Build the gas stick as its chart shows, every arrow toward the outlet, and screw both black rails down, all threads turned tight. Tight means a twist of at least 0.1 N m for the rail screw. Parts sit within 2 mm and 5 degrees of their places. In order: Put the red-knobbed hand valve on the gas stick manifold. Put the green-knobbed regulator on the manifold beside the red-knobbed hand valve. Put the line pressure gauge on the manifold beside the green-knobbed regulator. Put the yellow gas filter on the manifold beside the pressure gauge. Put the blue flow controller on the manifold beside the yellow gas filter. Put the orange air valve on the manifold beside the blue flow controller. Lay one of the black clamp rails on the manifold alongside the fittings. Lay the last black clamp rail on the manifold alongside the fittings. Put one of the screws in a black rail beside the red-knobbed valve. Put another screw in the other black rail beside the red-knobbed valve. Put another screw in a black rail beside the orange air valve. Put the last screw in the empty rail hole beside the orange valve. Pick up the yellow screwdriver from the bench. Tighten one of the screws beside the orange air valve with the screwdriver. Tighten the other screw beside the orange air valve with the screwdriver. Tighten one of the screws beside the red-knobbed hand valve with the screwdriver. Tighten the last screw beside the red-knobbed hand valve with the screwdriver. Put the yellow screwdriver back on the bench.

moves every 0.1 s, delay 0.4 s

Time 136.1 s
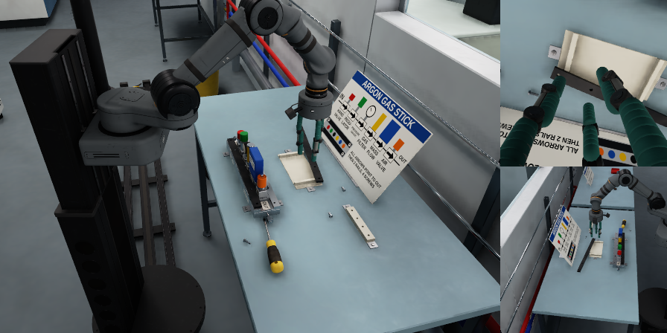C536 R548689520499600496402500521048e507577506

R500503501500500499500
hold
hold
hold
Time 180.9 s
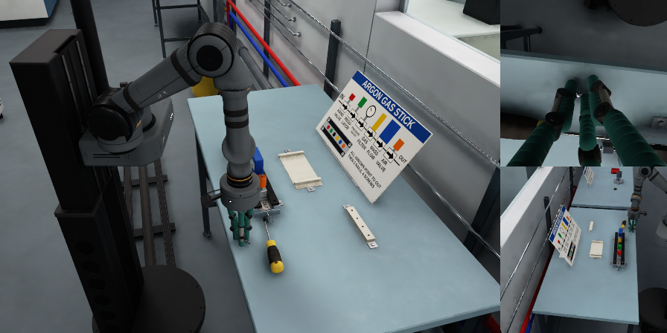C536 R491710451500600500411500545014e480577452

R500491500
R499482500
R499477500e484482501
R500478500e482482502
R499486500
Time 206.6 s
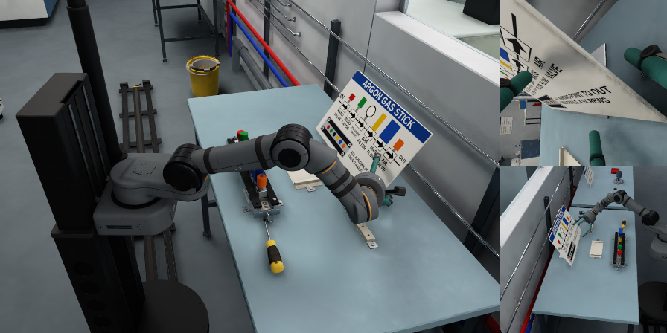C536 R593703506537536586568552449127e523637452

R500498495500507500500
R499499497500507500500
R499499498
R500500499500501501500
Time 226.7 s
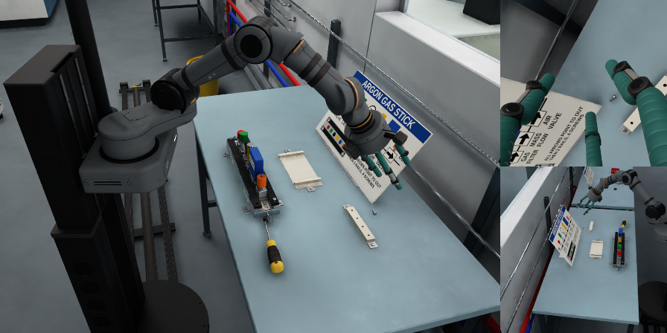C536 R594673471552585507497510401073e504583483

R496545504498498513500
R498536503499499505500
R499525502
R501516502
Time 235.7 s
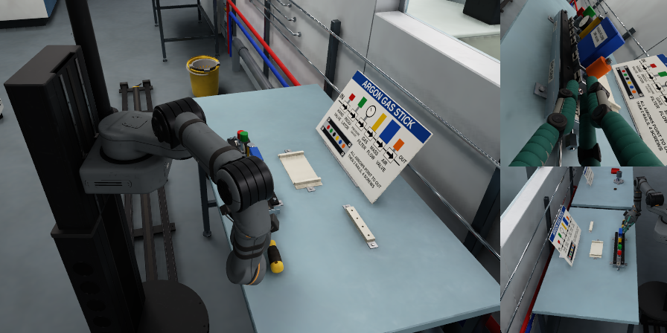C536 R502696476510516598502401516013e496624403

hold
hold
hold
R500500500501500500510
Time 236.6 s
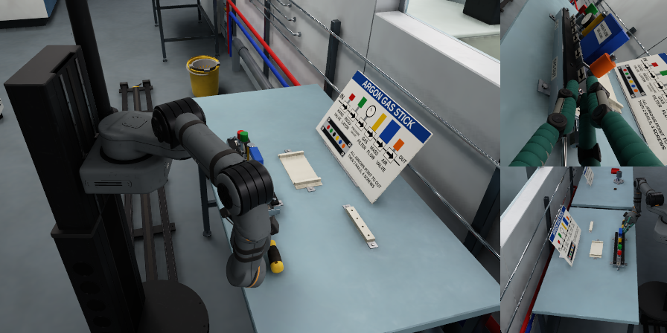C536 R502698476510516598502401515014e496627402

R500496491498501505500
R501492482495503513534
R503494477490507525500
R505498476486511537500
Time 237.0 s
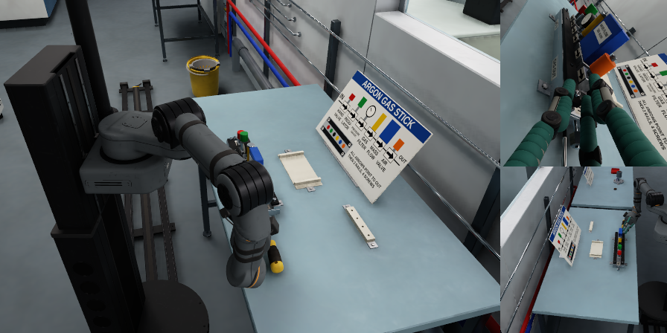C536 R502698476510516598502401515022e496627402

R507500476483515543500
R507501475482519543500
R507501474483523542500
R507501474483527540500
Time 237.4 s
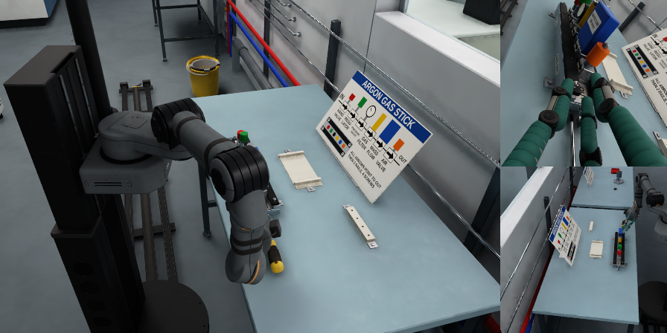C536 R503696468511529595532408525030e493617401

R508501475482530537500
R508501475481533535500
R507500474481536532500
R507500473481538529500
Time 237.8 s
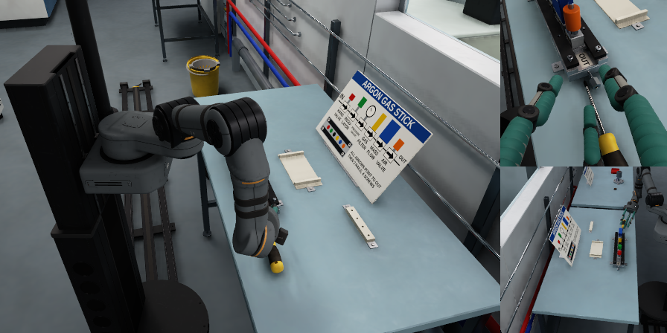C536 R506696457509560580586455524056e492596409

R507500474481540525500
R507500475481540521500
R506500477482539517500
R506500477482538513500
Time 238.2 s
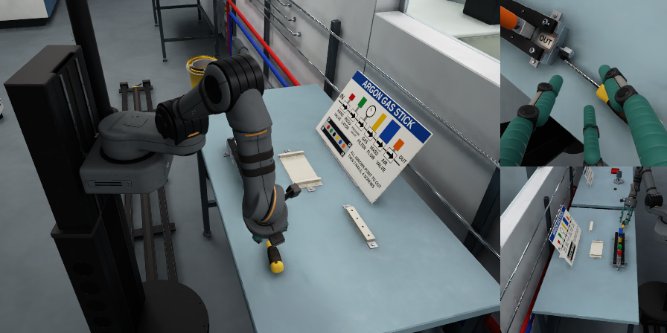C536 R509697445506584555598506479056e491581421

R505500478483537510500
R505500480484535508500
R504503484486528505500
R503507490490518502500
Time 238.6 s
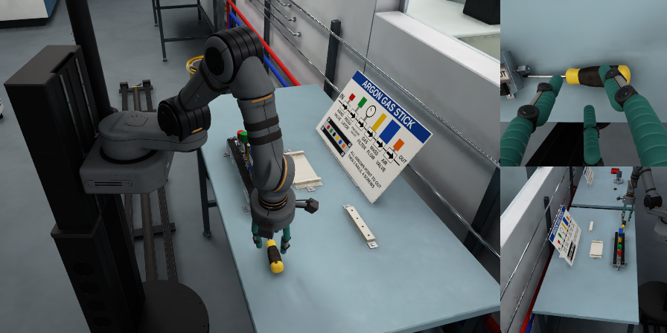C536 R512697434503597526564518425056e491573434

R500508495495510501500
hold
hold
R500500500
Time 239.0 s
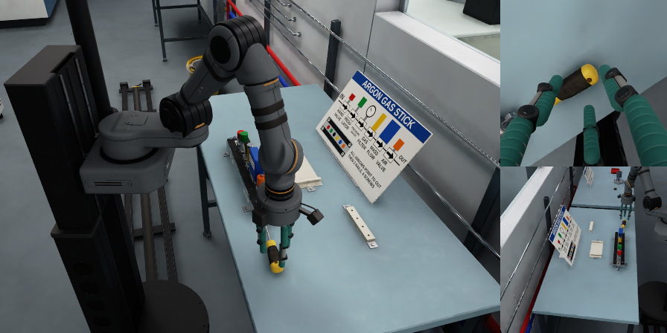C536 R514697426501600503522502402056e492571443

hold
R500502500
R499504500500501501500
R499506500
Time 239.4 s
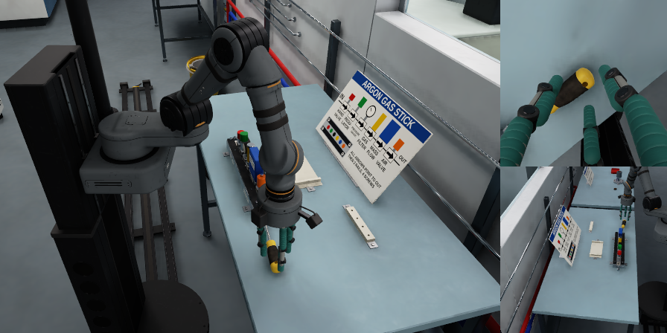C536 R514699425501600500516500401056e494572444

R499506501500501500500
R499505500500501500500
R499505500500502501500
R500506500
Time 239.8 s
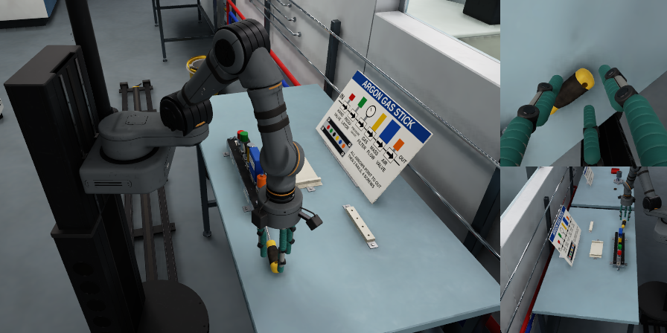C536 R514700425500600500516500401056e494573444

R500506500
R500506500
R500505500
R500505500
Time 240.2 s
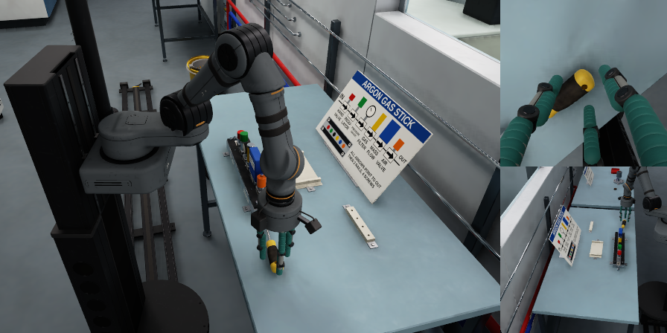C536 R514702425499600500514500401056e496575443

R500506500
R500506500
R500505500
R500505500
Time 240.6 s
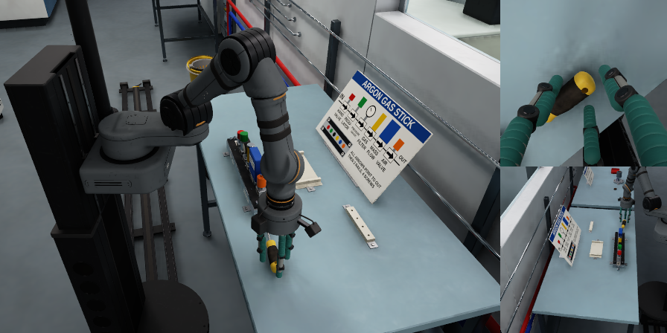C536 R514705425499600500514500401056e497576442

R500506500
R500505500
hold
hold
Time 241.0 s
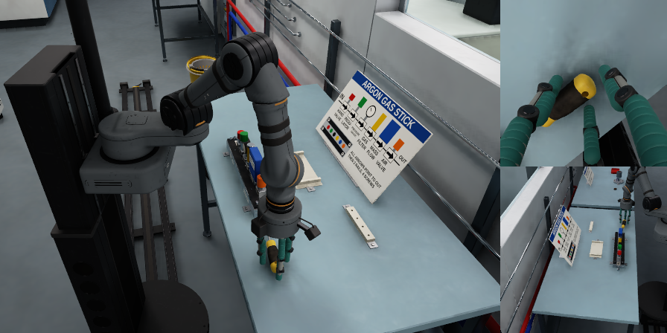C536 R514707425499600500514500401056e498578441

hold
R500500500500500500480
hold
hold
hold
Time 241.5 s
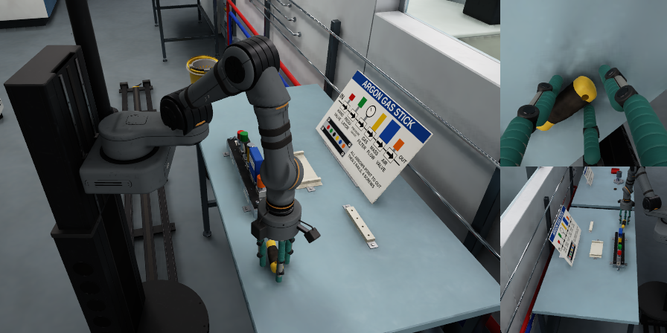C536 R514709425499600500514500401056e499580440

hold
hold
hold
hold
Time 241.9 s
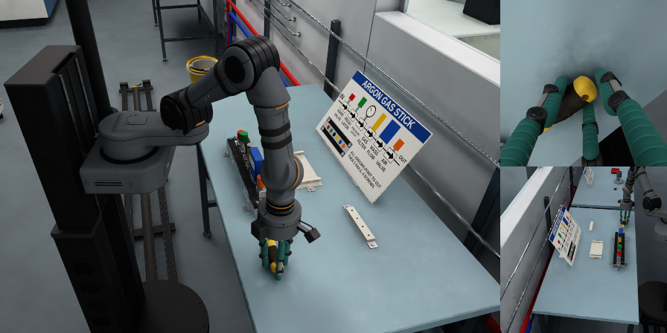C536 R514709425499600500514500401041e499580440

R500499500500500500461
hold
R500498500
R500497500
R500496500
R500495500
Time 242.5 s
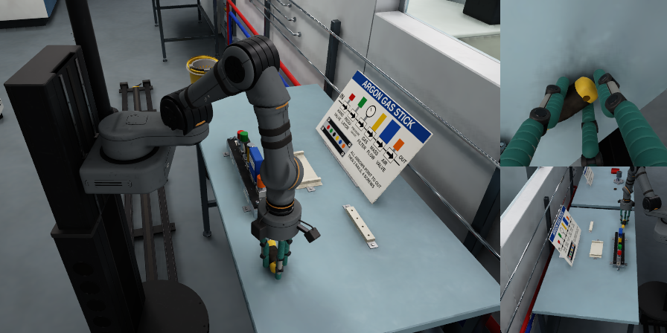C536 R514709425499600500513500401039e499580440

R500493500
R500490500
R500491500
hold
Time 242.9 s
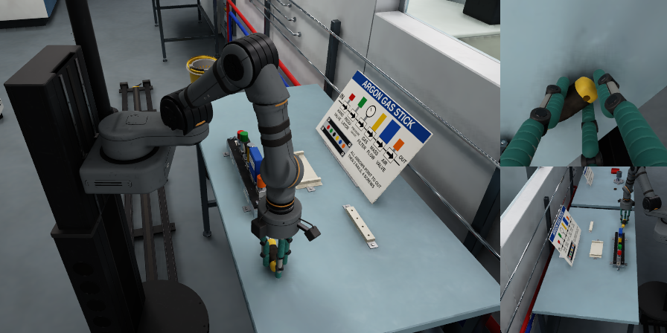C536 R514707425499600500514500401038e498579441

R500499500
hold
hold
hold
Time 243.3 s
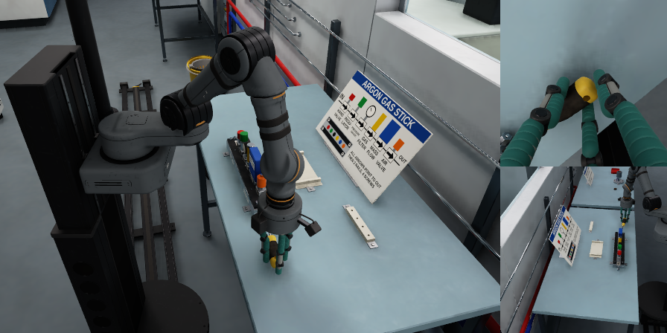C536 R514704425499600500514500401038e497576443

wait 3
R500489500
R500476500502498499500
R502461501506489495500
R505453501509480490500
R508462500511475486500
R509477500511472483500
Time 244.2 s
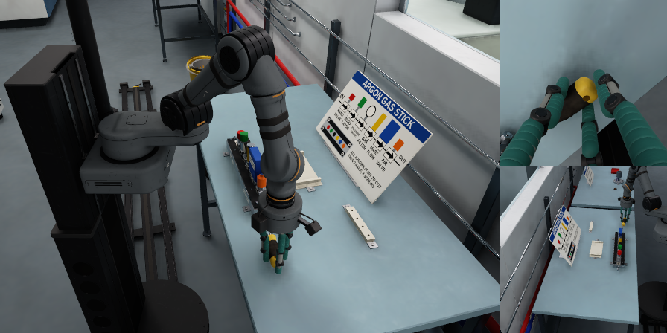C536 R514702425499600500513500401038e496575443

R510483500511471481500
R509485500510471479500
R509486500508470475500
R509487500507469472500
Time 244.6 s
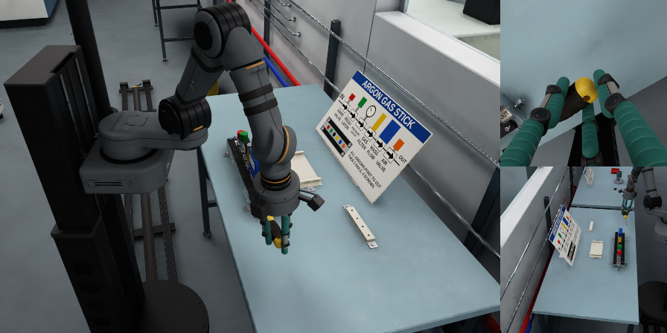C536 R516685425510599511539507408038e484565444

R508486500505469468500
R508485500504470465500
R506483500502472461500
R505483500500474458500
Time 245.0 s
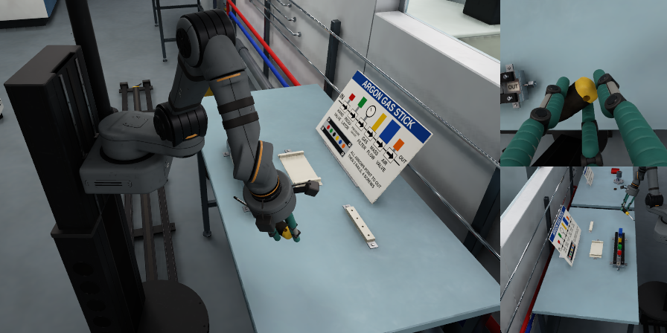C536 R520678426530589533576499435038e478565432

R505483500498477455500
R504483500497480453500
R503486499495484453500
R502490499495489457500
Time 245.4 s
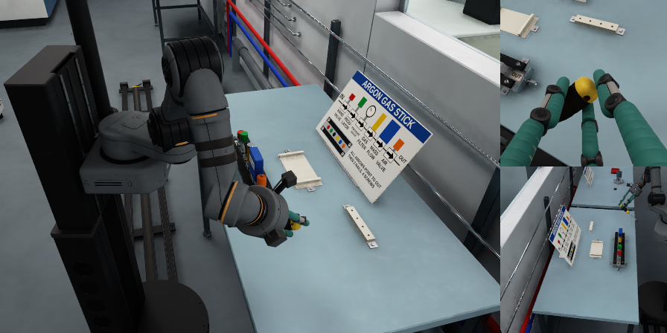C536 R523672426550566556586457473038e473573414

R501495500496493466500
R501502500497497477500
R500505500498499487500
R500503500499500495500
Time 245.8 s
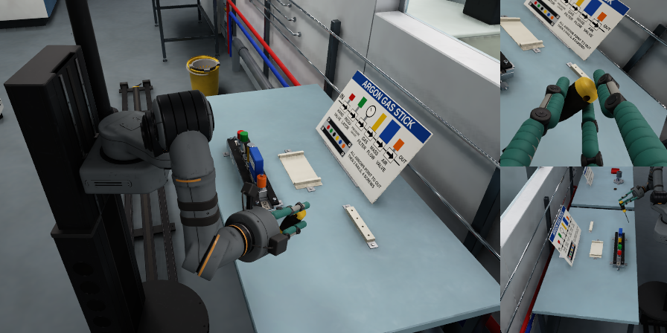C536 R525664426564528571542409498038e470589395

R500501500
hold
hold
hold
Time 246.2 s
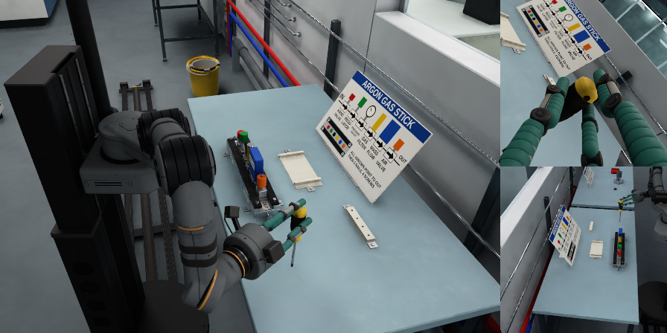C536 R525664426566506575505400504038e471603387

hold
hold
hold
hold
hold
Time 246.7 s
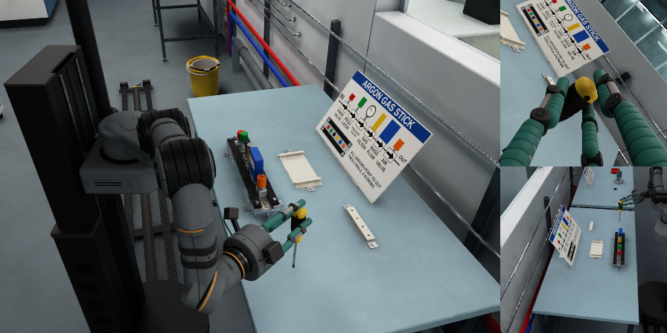C536 R526665426566506575504400505038e471603387

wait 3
R500500500500500500507
R500502500
R500504500
R500505500
R500505500
R500506500
R500500500
hold
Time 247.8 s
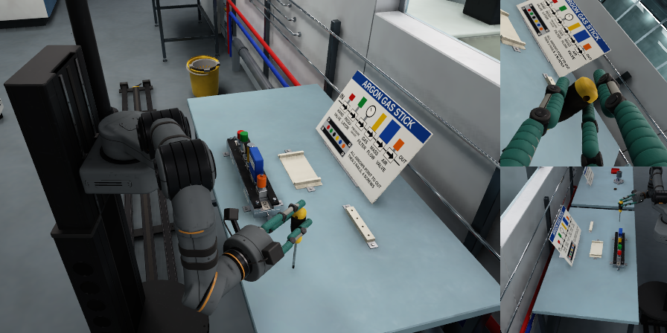C536 R526666426566506575504400505039e471604386

hold
hold
hold
hold
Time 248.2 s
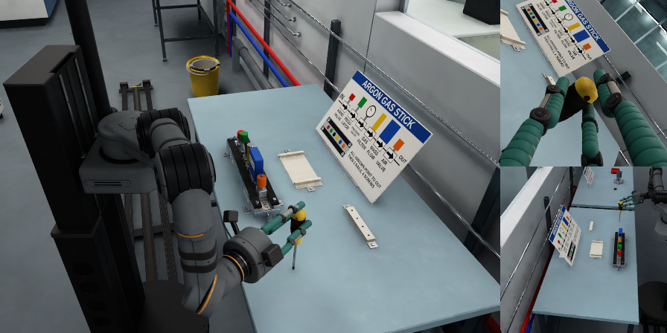C536 R525666426566506575504400505039e471605386

hold
R500502500
R500502500499500501500
R500502501493500505500
R501503502488500510500
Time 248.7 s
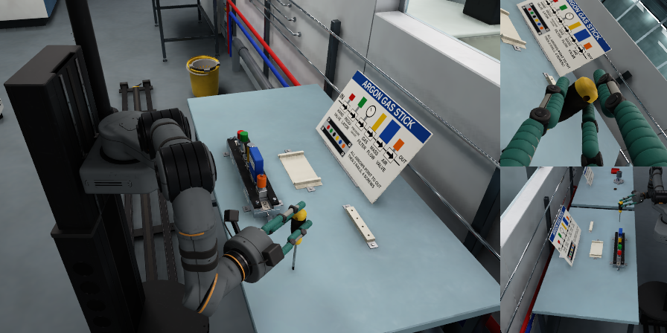C536 R526666426566506575504400505039e471604386

R502503502486500512500
R502504501485500511500
R502505501485499511500
R502505500485499511500
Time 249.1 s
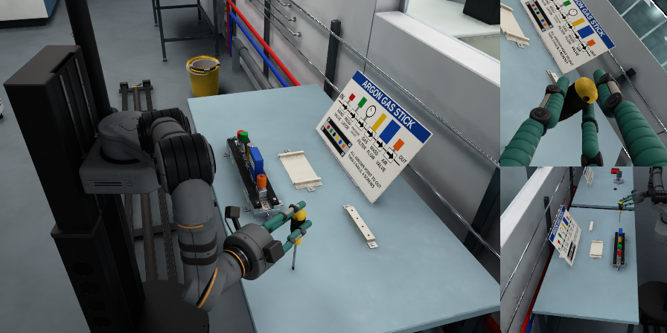C536 R526666426566514574510401510039e471601388

R503505500484500511500
R503505500484500511500
R502506500484500511500
R502506500484500510500
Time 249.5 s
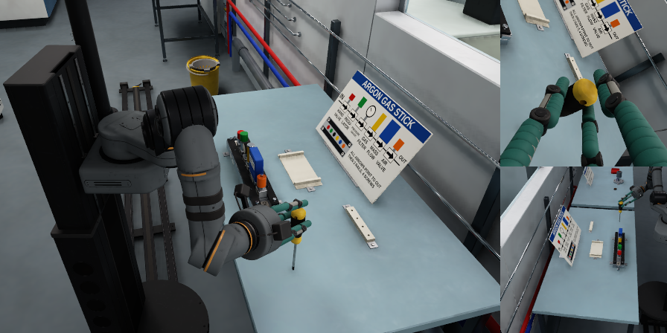C536 R526667427560540569528408529039e472585399

R502505500484499511500
R502505499484499511500
R502505498485500511500
R500506498485500511500
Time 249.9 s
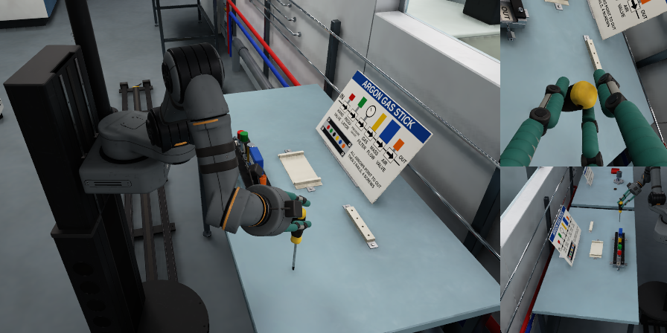C536 R527667428551564558543423546039e474573413

R500505498484500511500
R500505498484499511500
R501505498485499511500
R501505497485500511500
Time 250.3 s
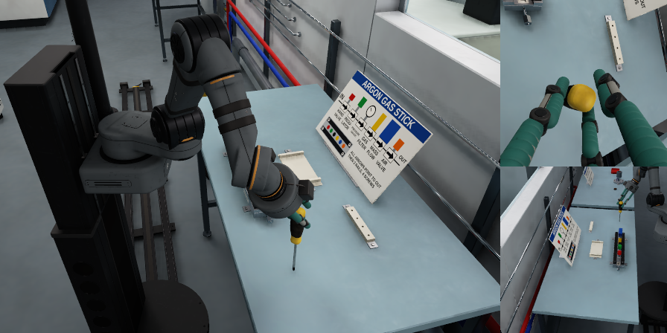C536 R527668428537582544556443560039e477566429

R500505497485500511500
R500505497485500511500
R500505498485500511500
R499504498486500511500
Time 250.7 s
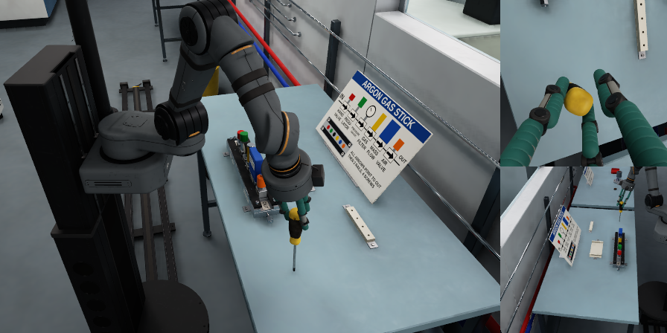C536 R526669427520595526563467571040e480562441

R500503499491501507500
hold
R499502499499500500500
hold
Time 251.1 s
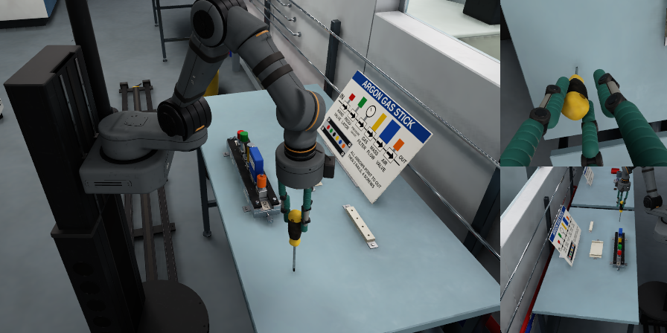C536 R526670426504600506566493575039e484562451

hold
hold
R499503498
R497503496
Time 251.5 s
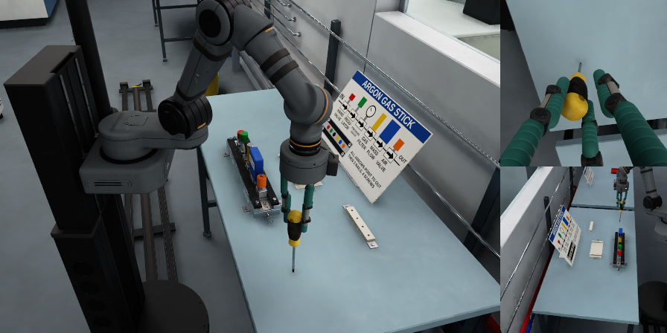C536 R526670426500600500566500575039e486562455

R496504494
R496504495
hold
hold
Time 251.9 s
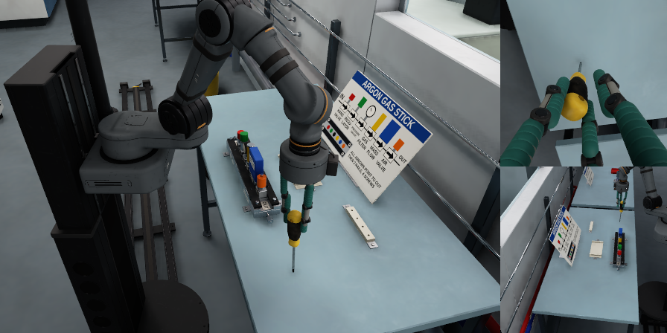C536 R526670426500600500566500575039e486562455

R501500500500500500490
R500501500
hold
R498499501500500501500
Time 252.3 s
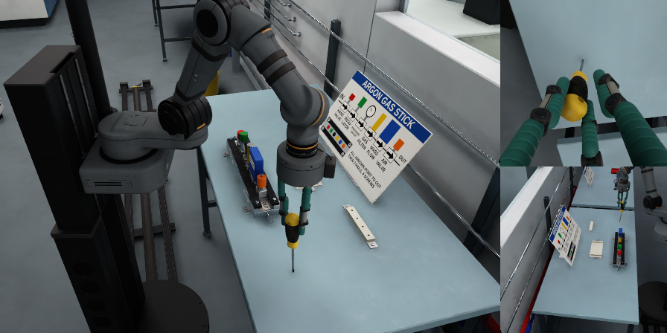C536 R525670424501600500566500575038e485562454

R499496501
R501493500
R500491500
R499493499
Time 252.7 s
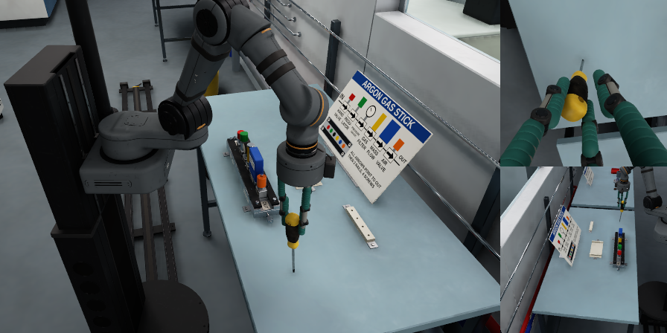C536 R524670424501600500566500575038e485562454

hold
hold
hold
hold
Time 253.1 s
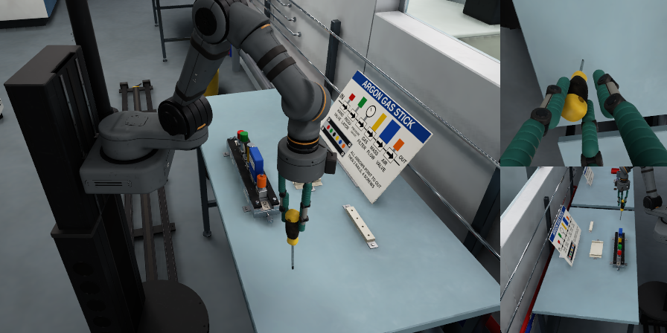C536 R524667424500600500566500575038e484561455

hold
hold
hold
hold
hold
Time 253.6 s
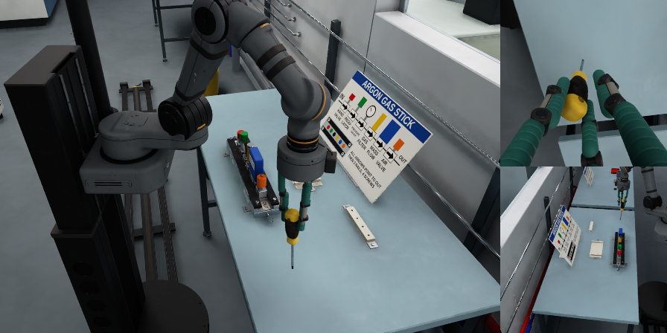C536 R524667424500600500566500575038e484561455

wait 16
R498492505500493500500
R495485512500484500500
R490487521500472500500
R487492528500460501500
R486495532500454501500
R485495533500452501500
R485495533500452501500
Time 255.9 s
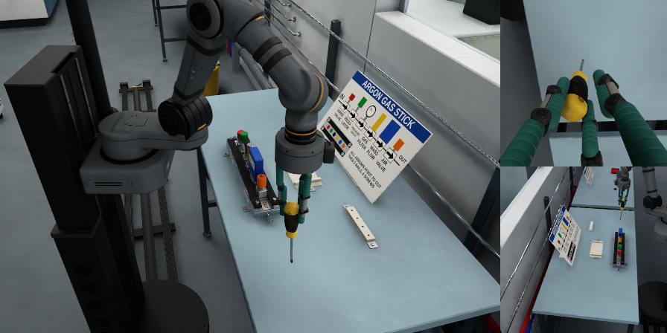C536 R523663428500600499552500585038e481560457

R485495533500452501500
R486495532500452501500
R486495532500451501500
R486495532500451501500
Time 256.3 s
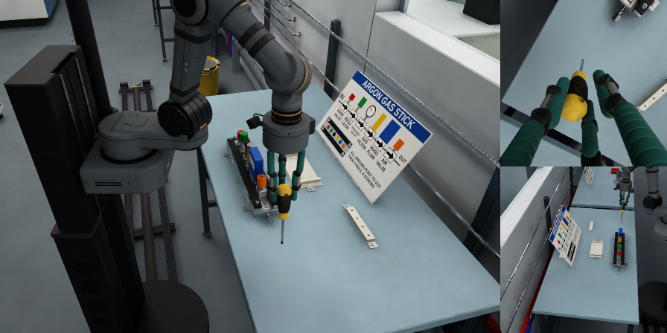C536 R517660442501600499484501599038e473556465

R487495532500452501500
R487494532501452501500
R488495532501453501500
R489496529500458501500
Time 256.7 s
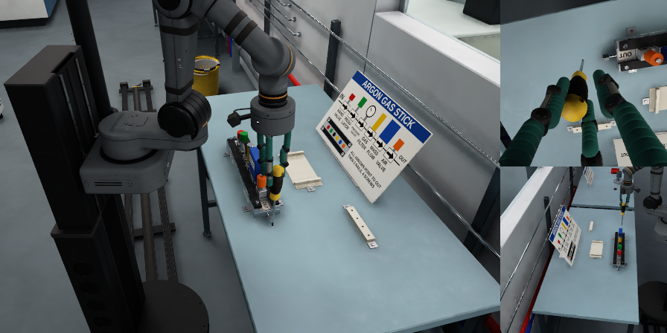C536 R511658456501600498421502562038e462554472

R491497524500464501500
R494501517501474501500e495501501
R496505510501484500500e499500502
R499504505500493500500
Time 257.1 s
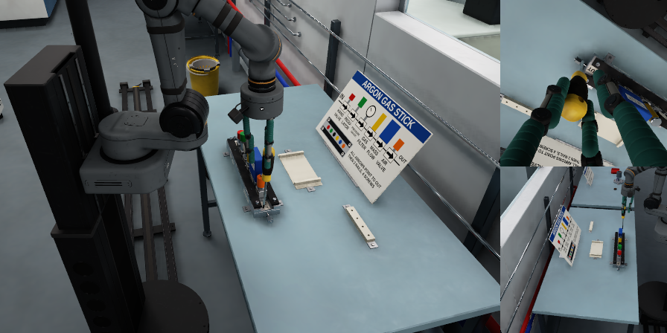C536 R505656470501600499400501495038e453554473

R500500502500498500500
hold
hold
hold
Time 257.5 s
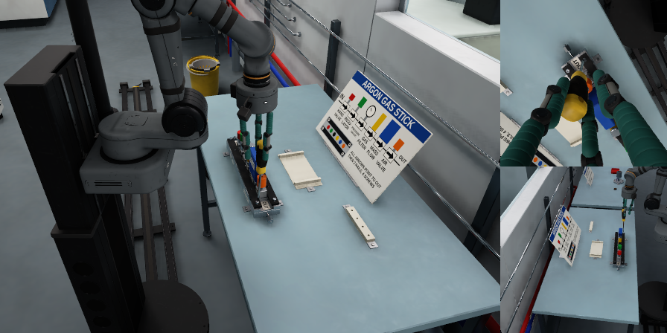C536 R503657476501600499408500461038e450555474

hold
R500500500
hold
hold
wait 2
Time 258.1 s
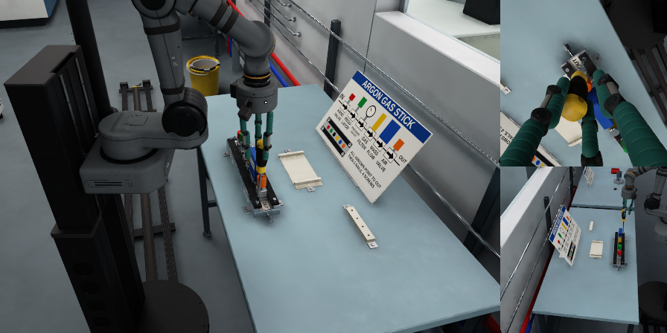C536 R503657477500600499408500460038e450554474

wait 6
R499502500
R498503500
R498503500
R499503500
R500504500
R501504500
R500500500
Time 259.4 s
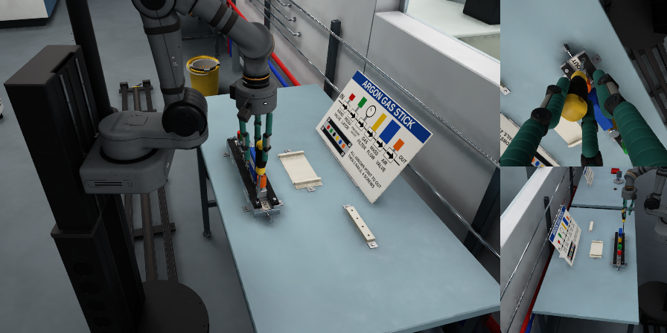C536 R502657477501600499408500460038e450554474

hold
hold
hold
hold
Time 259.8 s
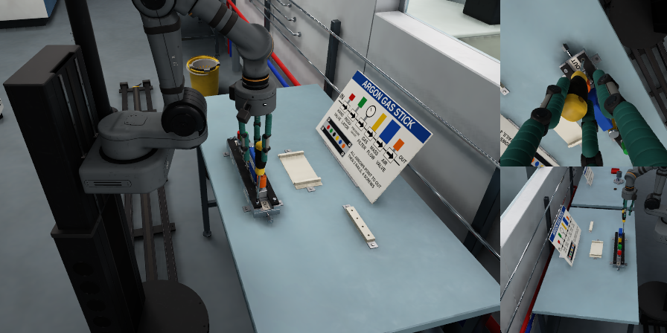C536 R502658477501600500408500461038e451554474

hold
hold
R501502500
R501503500500504500500
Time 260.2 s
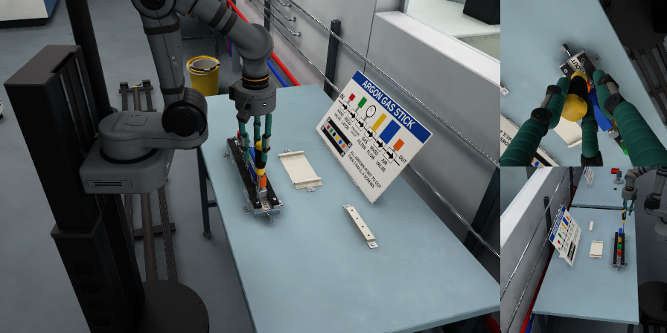C536 R502658477501600500408500460038e450554474

R500503500500525500500
R499503501500547500500
R499503502500557500500
R499503502500559500500
R500503502500559500500
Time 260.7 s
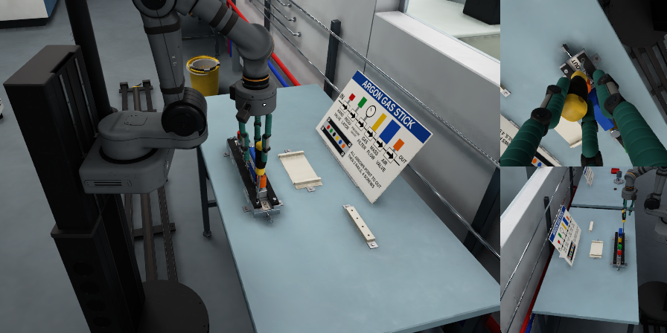C536 R502658477500600500405500467038e451554474

R500503502500559501500
R501503501500559501500
R500503501501560501500
R500504501501560500500
